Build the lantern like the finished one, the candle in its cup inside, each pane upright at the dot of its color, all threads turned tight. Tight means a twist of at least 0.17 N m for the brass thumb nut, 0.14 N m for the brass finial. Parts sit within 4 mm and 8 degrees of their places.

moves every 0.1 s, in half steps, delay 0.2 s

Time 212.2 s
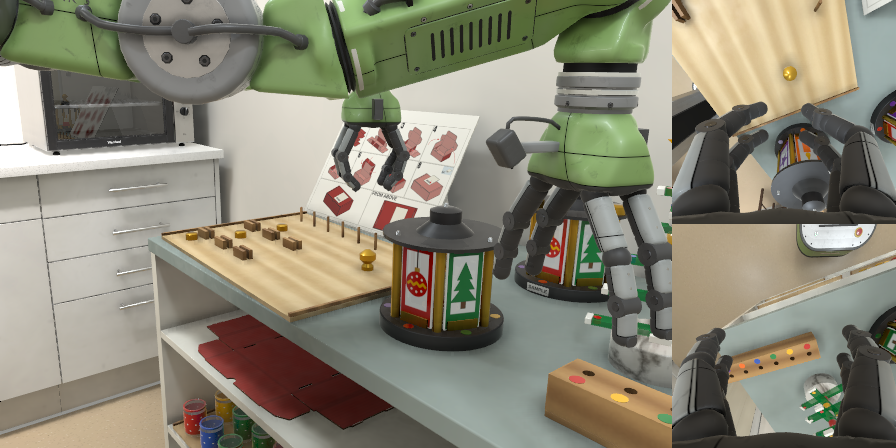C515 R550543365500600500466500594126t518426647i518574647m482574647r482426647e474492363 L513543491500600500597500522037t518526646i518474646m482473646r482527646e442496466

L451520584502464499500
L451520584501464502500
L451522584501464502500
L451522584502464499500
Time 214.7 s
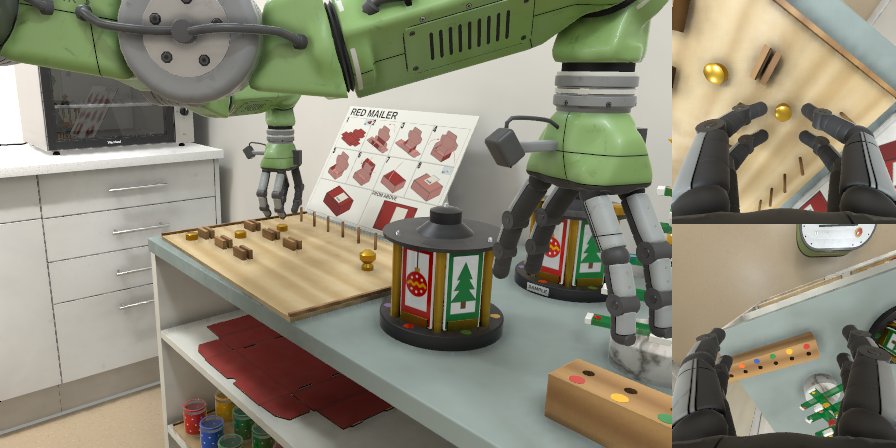C515 R550543365500600500466500594126t518426647i518574647m482574647r482426647e474492363 L471573566500600500541500591037t518526646i518474646m482473646r482527646e434501499

hold
L497508497t500496500i500505500m500505500r500495500
L499516496t500491500i500510500m500510500r500490500
L499524496t500495499i500508498m500508498r500492498
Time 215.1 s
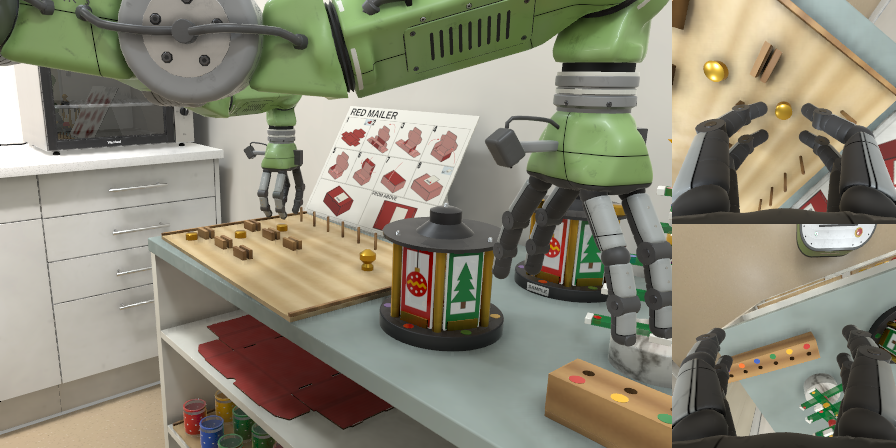C515 R550543365500600500466500594126t518426647i518574647m482574647r482426647e474492363 L471573566500600500541500591037t518526646i518474646m482473646r482527646e434501499

L499526498t500500501i500501500m500501500r500500501
L499528498t500498501i500502501m500502501r500498501
L499522498t500494499i500509498m500508498r500492498
L497512497t500484494i500523491m500523491r500477491
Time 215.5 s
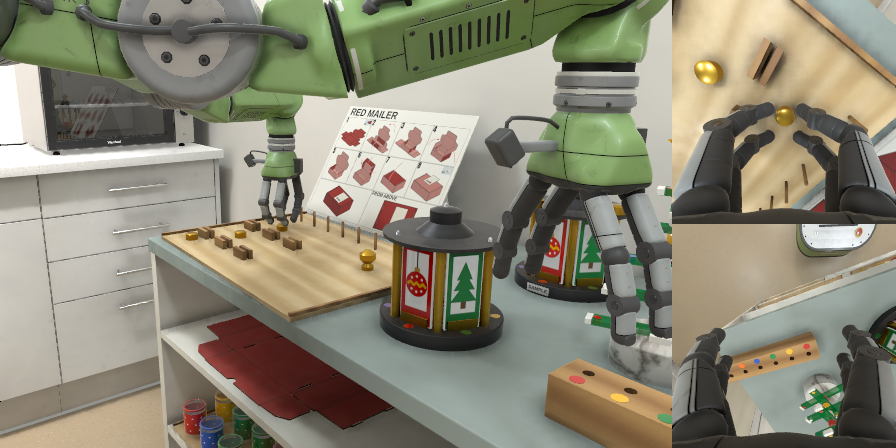C515 R550543365500600500466500594126t518426647i518574647m482574647r482426647e474492363 L471577565499600500541501591023t518520646i518481645m482481645r482519645e435502499

Lt500499500i500501500m500501500r500499500
Lt500498500i500502500m500502500r500497500
Lt500507504i500487506m500490505r500510505
Lt500501502i500497503m500497503r500502503
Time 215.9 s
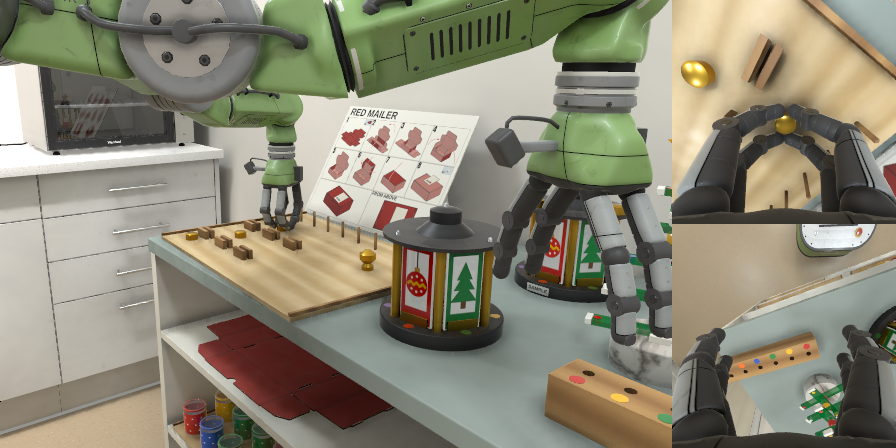C515 R550543365500600500466500594126t518426647i518574647m482574647r482426647e474492363 L471581565499600500541501591002t518511643i518493642m482493642r482508642e435503499

Lt500498501i500501502m500500502r500499502
Lt500496500m500504500
Lt500495500i500506500m500505500r500495500
Lt500495500i500506500m500505500r500495500
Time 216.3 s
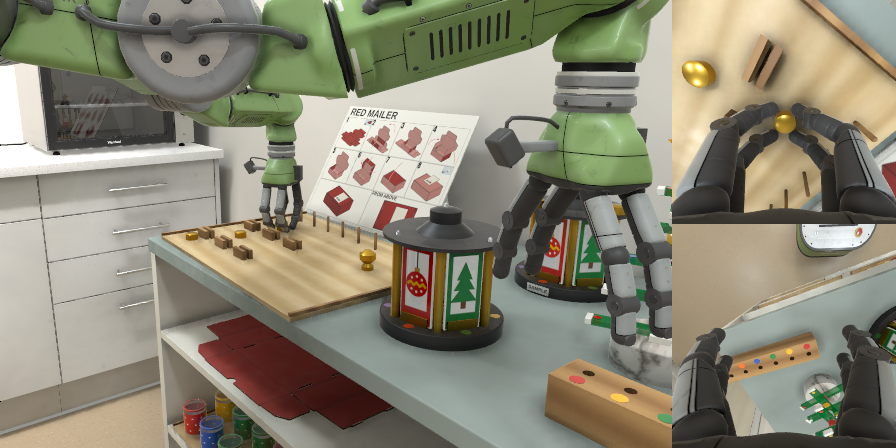C515 R550543365500600500466500594126t518426647i518574647m482574647r482426647e474492363 L471581565500600500541500591012t518515647i518486647m482486647r482514647e435503499

Lt500495500i500506500m500505500r500495500
Lt500495500i500505500m500505500r500495500
Lt500499499i500502499m500502499r500498499
Lt500489495i500517492m500516492r500483492
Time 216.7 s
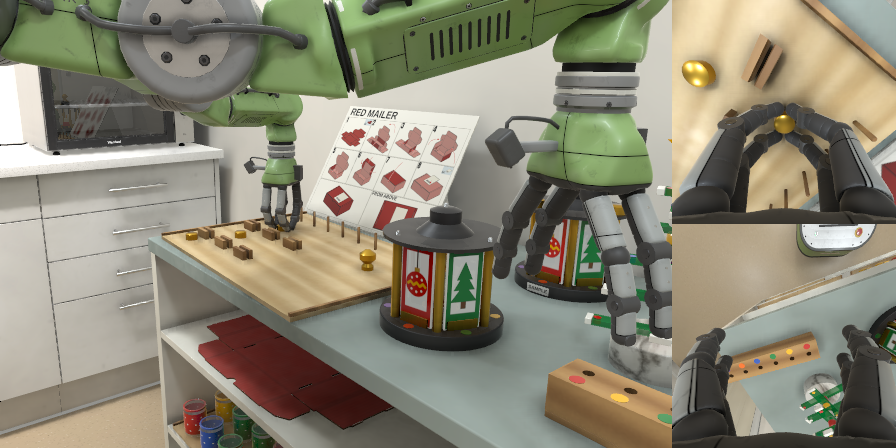C515 R550543365500600500466500594126t518426647i518574647m482574647r482426647e474492363 L471581565500600500541500591001t518509647i518492647m482491647r482509647e435503499

Lt500479488i500531480m500530481r500469481
L499496498t500473483i500538472m500537473r500462473
L501474497i500537473m500536474
L504450492r500464474
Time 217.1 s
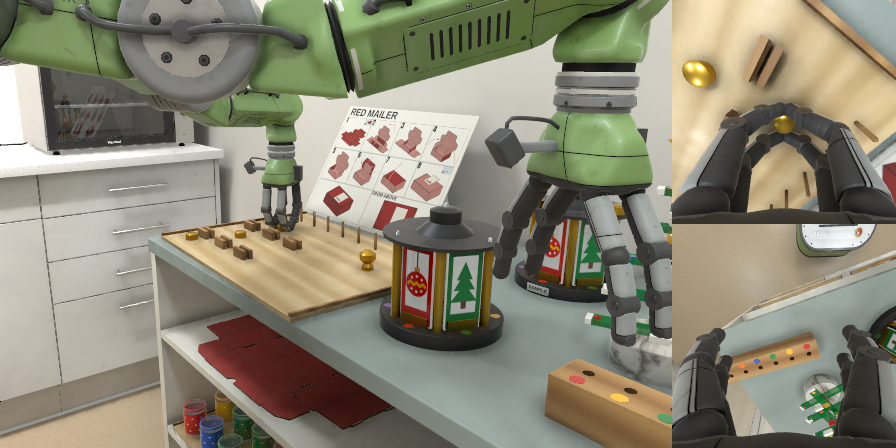C515 R550543365500600500466500594126t518426647i518574647m482574647r482426647e474492363 L471581565500600500541500591000t518506646i518495646m482495646r482505646e435503499

L515442468500496500500
L529444445500490500500
L542450424500476500500
L551458413500462500500
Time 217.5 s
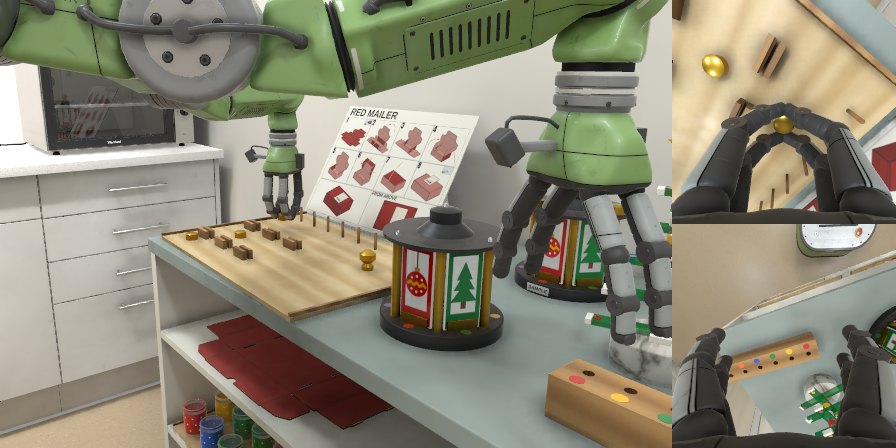C515 R550543365500600500466500594126t518426647i518574647m482574647r482426647e474492363 L472574564500600500541500591000t518505645i518496646m482495646r482504646e434502496

L553462408498444501500
L554462410498428501500
L554462410497416499500
L551462409499410498500
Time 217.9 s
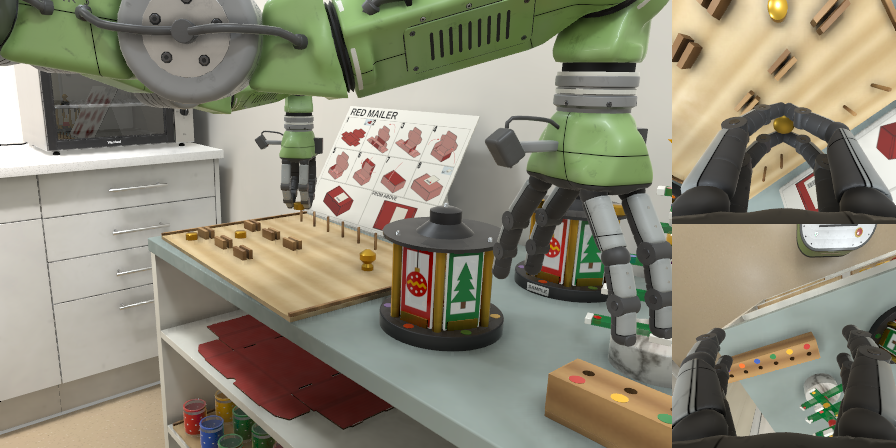C515 R550543365500600500466500594126t518426647i518574647m482574647r482426647e474492363 L483563545500600501513499599000t518505645i518496646m482495646r482504646e435501485

L551462409498406501500
L553462408498406501500
L553462408498406501500
L554462410497406499500
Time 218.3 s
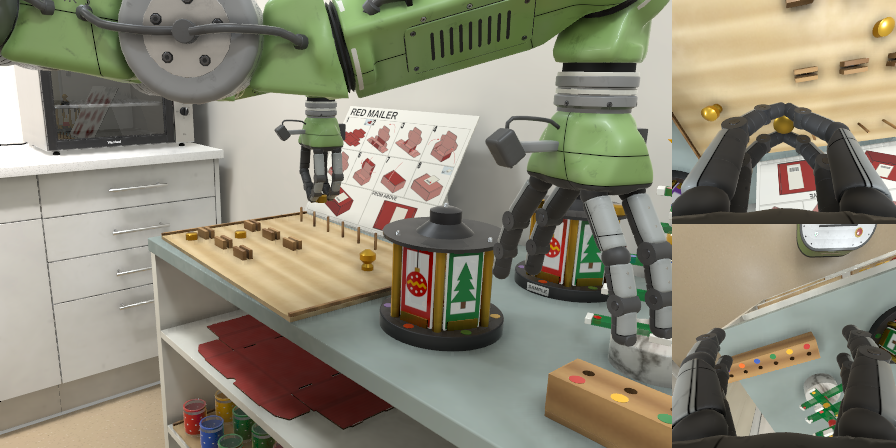C515 R550543365500600500466500594126t518426647i518574647m482574647r482426647e474492363 L495555526500600501450499587000t518505645i518496646m482495646r482504646e436495476

L554462410499404498500
L551462409500406500500
L551462409497406499500
L552462411497406499500
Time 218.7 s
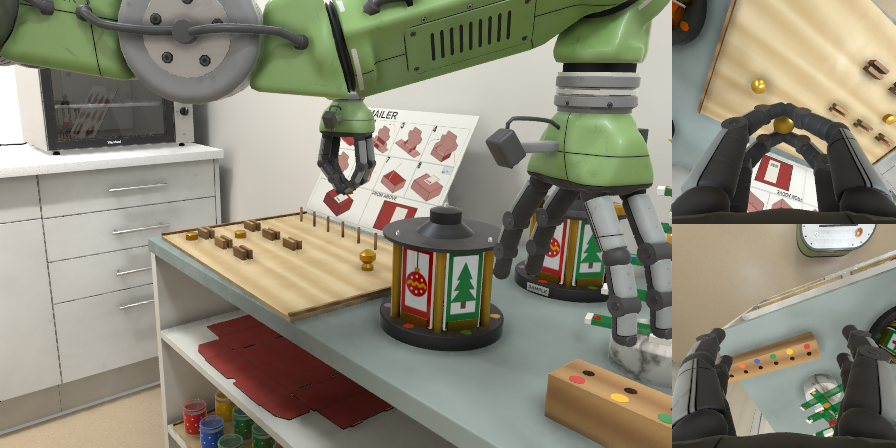C515 R550543365500600500466500594126t518426647i518574647m482574647r482426647e474492363 L506548509500600501409499542000t518505645i518496646m482495646r482504646e439487470

L552462411498406501500
L552462411500406500500
L552462411499406498500
L552462411499406498500
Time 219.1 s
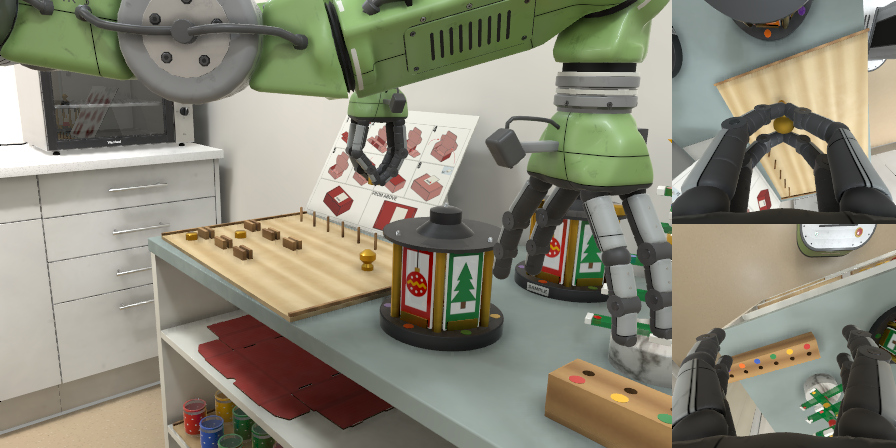C515 R550543365500600500466500594126t518426647i518574647m482574647r482426647e474492363 L519539487499600500407499464000t518505645i518496646m482495646r482504646e445479465

L550460411499406498500
L551460413499408498500
L551462413499412498500
L550460411499418498500
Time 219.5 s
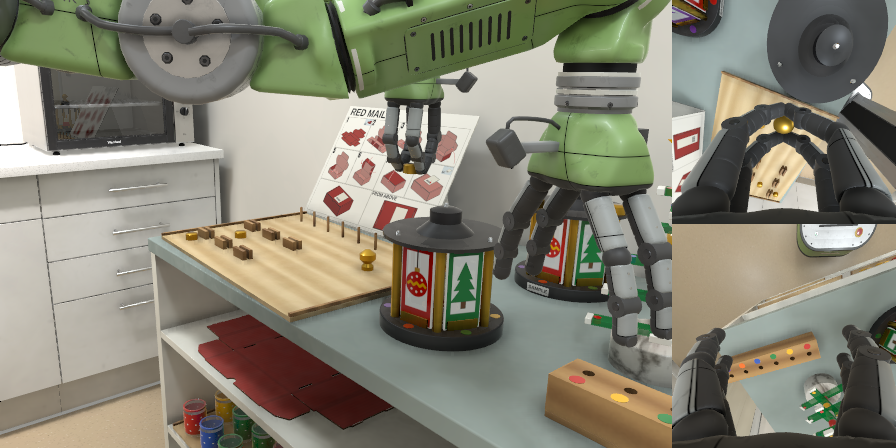C515 R550543365500600500466500594126t518426647i518574647m482574647r482426647e474492363 L531531467499600501452500412000t518505645i518496646m482495646r482504646e454472459

L550460411499434498500
L549464414497450499500
L543474424497468499500
L537488436499482498500
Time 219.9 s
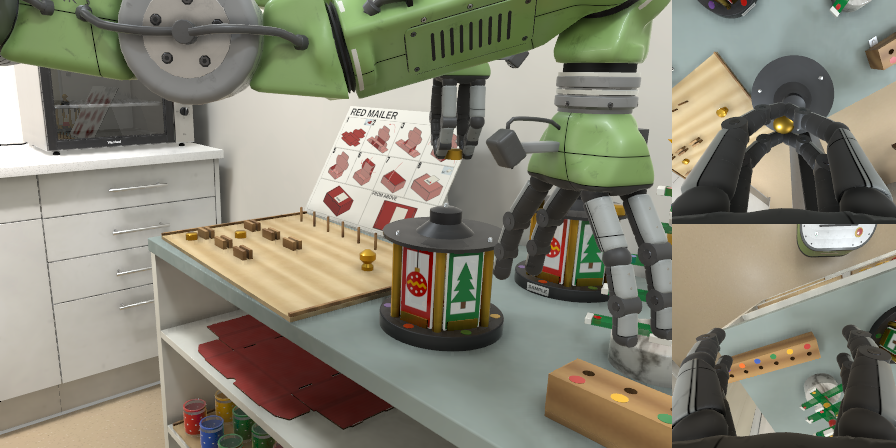C515 R550543365500600500466500594126t518426647i518574647m482574647r482426647e474492363 L542523448499600500509501400000t518505645i518496646m482495646r482504646e466467452

L521512460499492498500
L508534485499496498500
L499540498
L495534504
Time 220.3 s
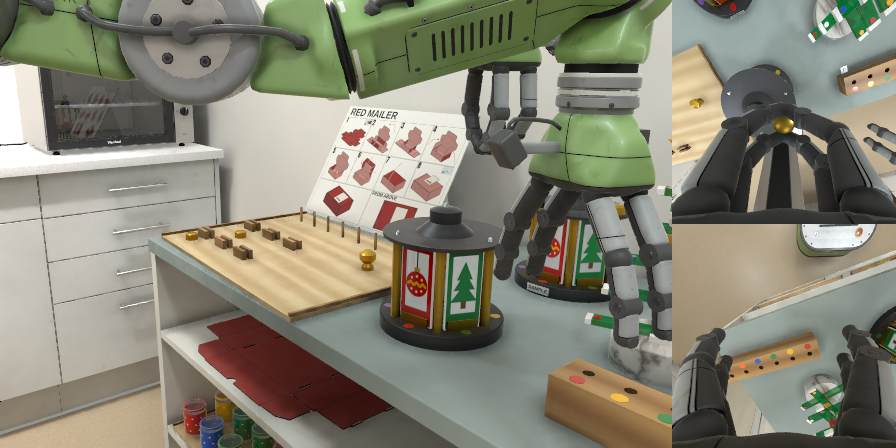C515 R551543365500600500466500594126t518426647i518574647m482574647r482426647e474492363 L551521434499600500526500403000t518505645i518496646m482495646r482504646e475463445

L495518504
hold
hold
hold
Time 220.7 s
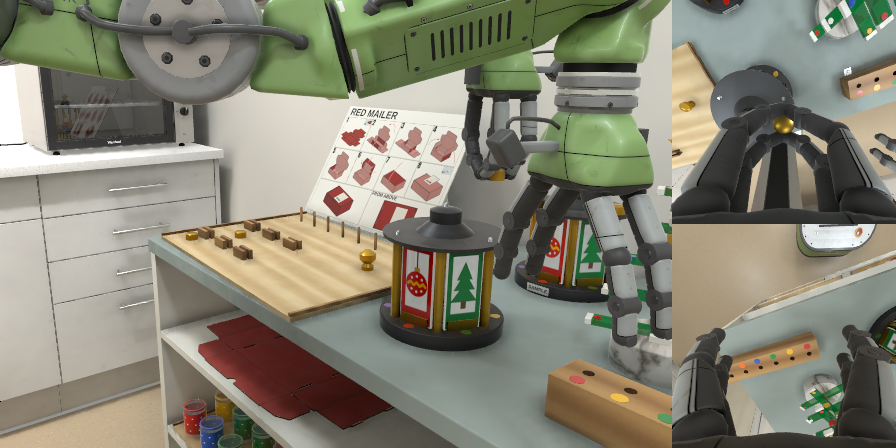C515 R550543365500600500466500594126t518426647i518574647m482574647r482426647e474492363 L551528433500600500526500404000t518505645i518496646m482495646r482504646e475467445

hold
hold
L493498504
hold
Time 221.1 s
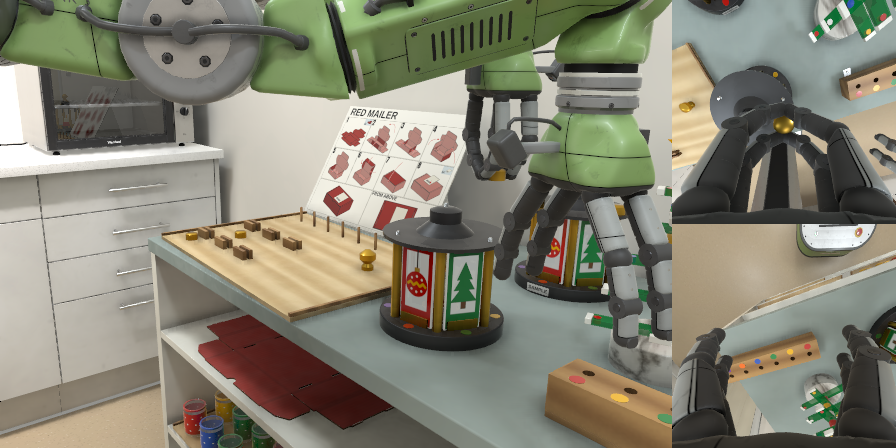C515 R550543365500600500466500594126t518426647i518574647m482574647r482426647e474492363 L551528433500600500526500404000t518505645i518496646m482495646r482504646e475467445

L495500504
hold
hold
L498518501500492500500
L498542501500482500500
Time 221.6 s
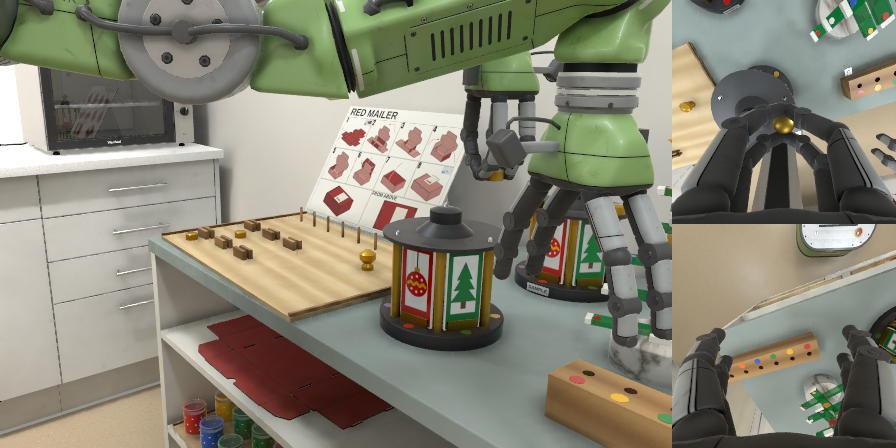C515 R550543365500600500466500594126t518426647i518574647m482574647r482426647e474492363 L551528434500600500526500404000t518505645i518496646m482495646r482504646e474467445

L496556501500478500500
L496556501499478498500
L496554501499486498500
L496550501
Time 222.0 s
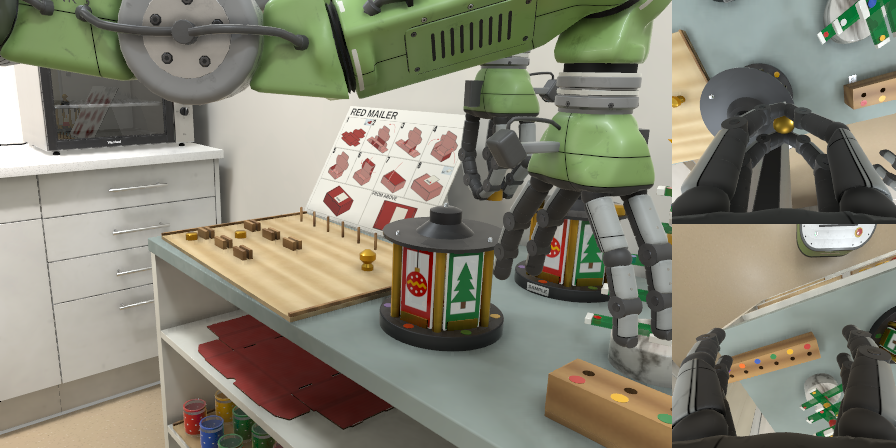C515 R550543365500600500466500594126t518426647i518574647m482574647r482426647e474492363 L551536434499600500537500407000t518505645i518496646m482495646r482504646e475470445

L496534501
L496520501
Le503540501
Le503538501
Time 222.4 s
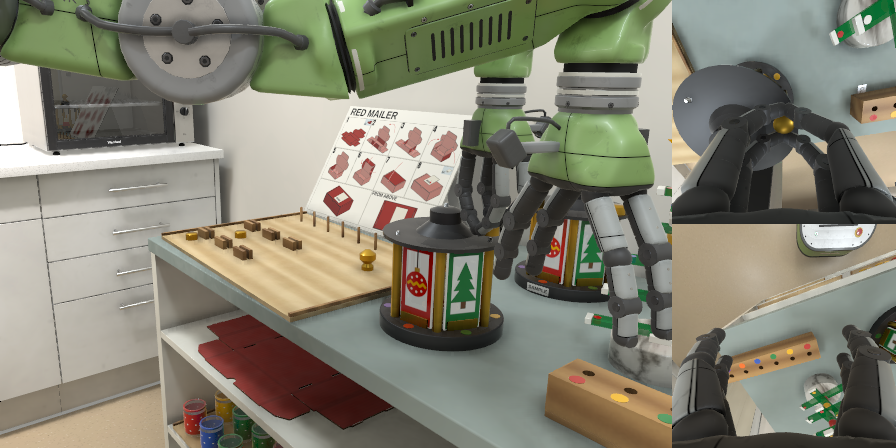C515 R550543365500600500466500594126t518426647i518574647m482574647r482426647e474492363 L551547434500600500542500409000t518505645i518496646m482495646r482504646e475475445

Lt500477486i500534477m500533478r500468478
Lt500481490i500529482m500528483r500472483
L496500499500508500500t500477486i500534477m500533478r500468478
L496500499500544500500t500475484i500537473m500536474r500465474
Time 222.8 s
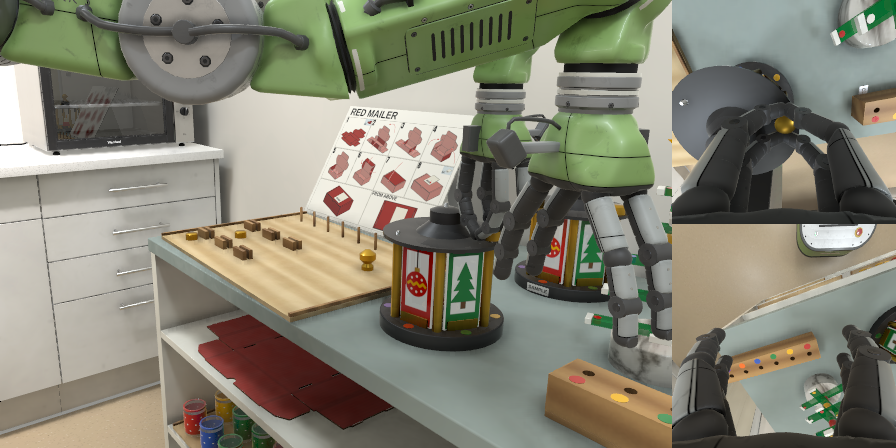C515 R550543365500600500466500594126t518426647i518574647m482574647r482426647e474492363 L551548434500600500542500409000t518505645i518496646m482495646r482504646e475476445

L496500501500584500500
L496500501500606500500
L496500499500610500500
L496500499500608500500
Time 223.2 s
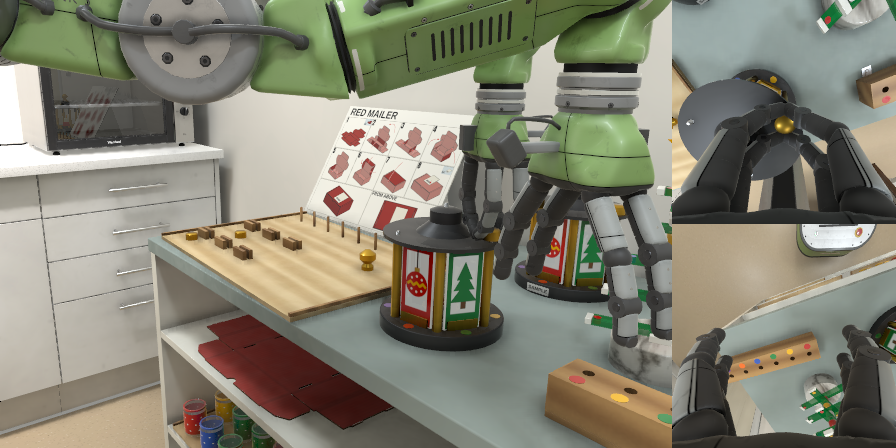C515 R550543365500600500466500594126t518426647i518574647m482574647r482426647e474492363 L551548434500600500511500401000t519505645i518496646m482495646r482505646e475477445

L494500500500608500500
L494500502500608500500
L494500502500608500500
L494500502500610500500
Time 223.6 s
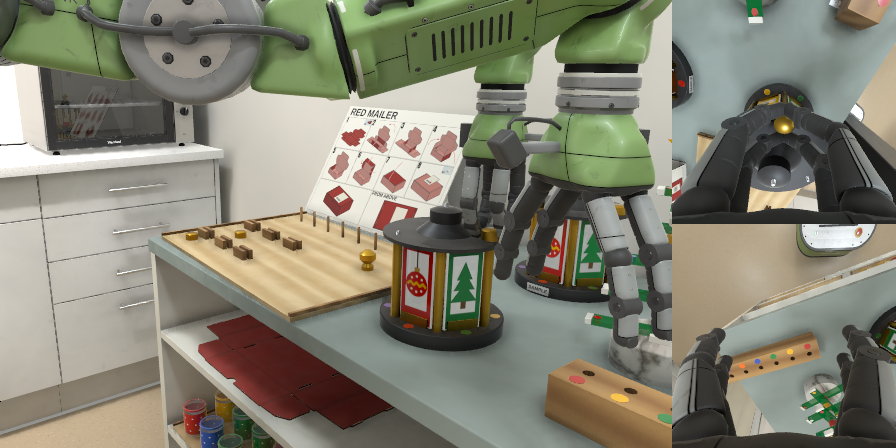C515 R551543365500600500466500594126t518426647i518574647m482574647r482426647e474492363 L551548434500600500435500424000t519505645i518496646m482495646r482504646e474480445

L494500502500610500500
L494500502500608500500
L496500501501608502500
L496500501501608502500
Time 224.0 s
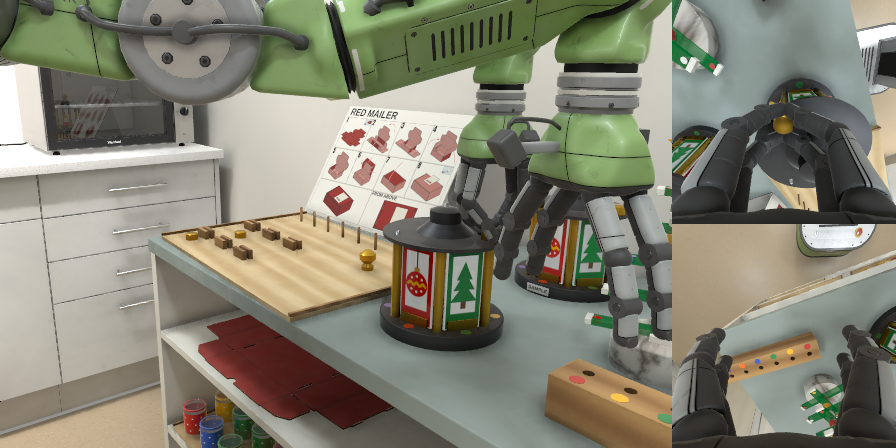C515 R550543365500600500466500594126t518426647i518574647m482574647r482426647e474492363 L551548433500600500400500496000t519505645i518496646m482495646r482504646e474483445

L496498501498608501500i500535474
L496498501498608501500
L496498501500608500500
L496498499500610500500
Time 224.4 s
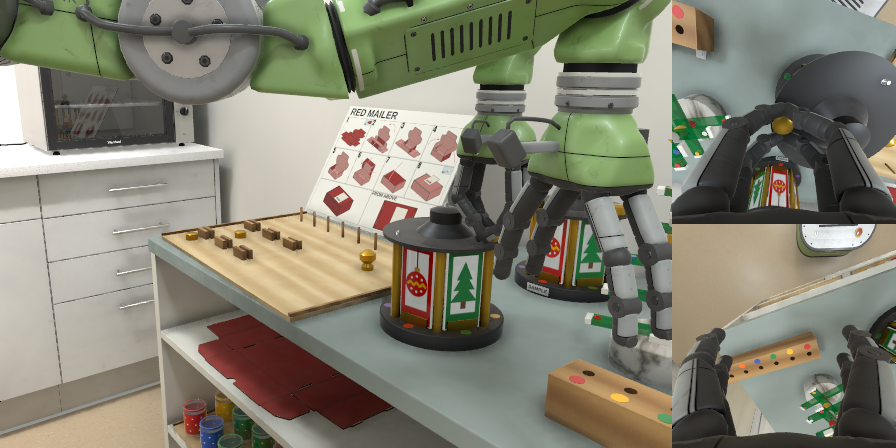C515 R550543365500600500466500594126t518426647i518574647m482574647r482426647e474492363 L551548434500600500429500570000t519504645i518496646m482495645r482505646e474486445

L496500499500608500500i500537473
L496500499500608500500
L496498499500610500500
L494498500500610500500
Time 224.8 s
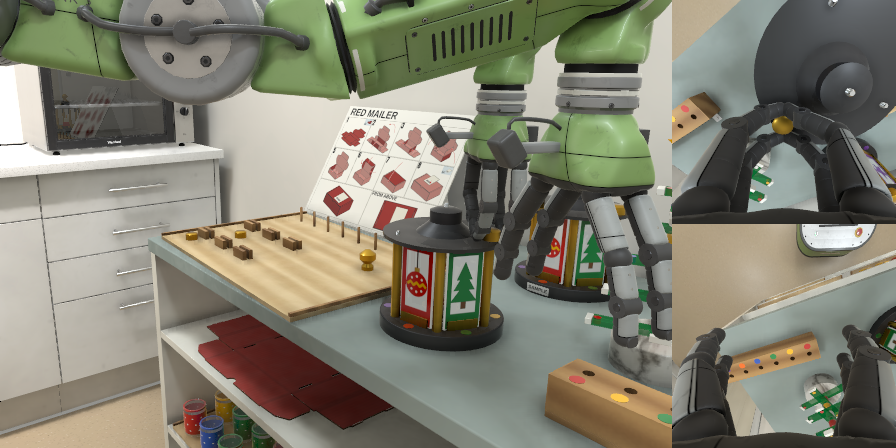C515 R551543365500600500466500594126t518426647i518574647m482574647r482426647e474492363 L551548434500600500502500600000t519504645i518495646m482495645r482505646e474488445

L494500500500608500500
L494500500500608500500
L494498502500608500500
L495498504500608500500m500534475r500465475
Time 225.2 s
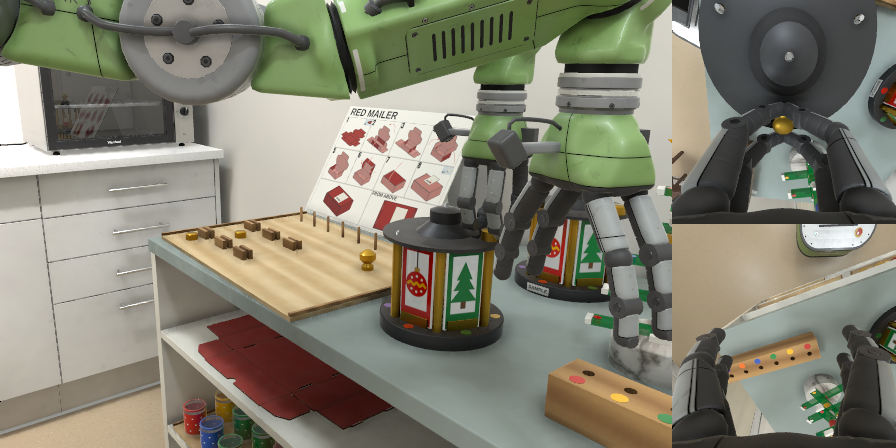C515 R551543365500600500466500594126t518426647i518574647m482574647r482426647e474492363 L551548434500600500575500567000t519503644i518496646m482495645r482505646e474491445

L497498503498608501500
L496498501498610501500
L496498501499602498500t499478486
L496498501499562498500m500534475
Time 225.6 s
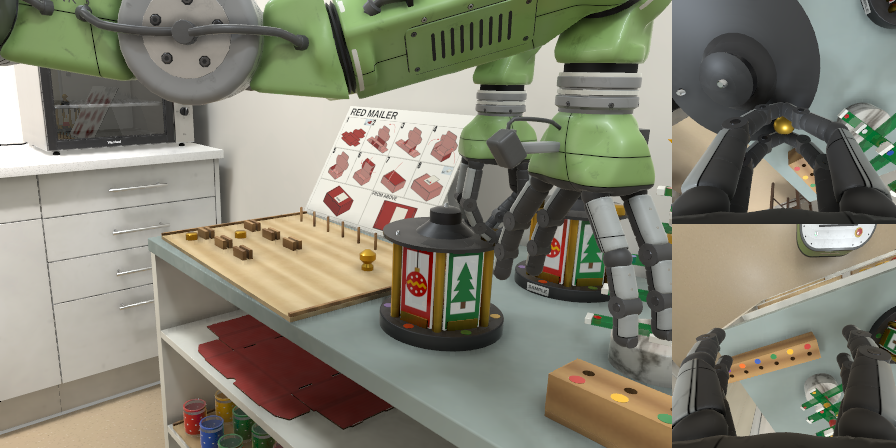C515 R550543365500600500466500594126t518426647i518574647m482574647r482426647e474492363 L551548433500600500600500492000t519502644i518496646m482497645r482505646e475492445

L496498501500522500500
Lt500481489i500535475m500532478r500466477
Lt500486493i500528482m500525485r500473484
hold
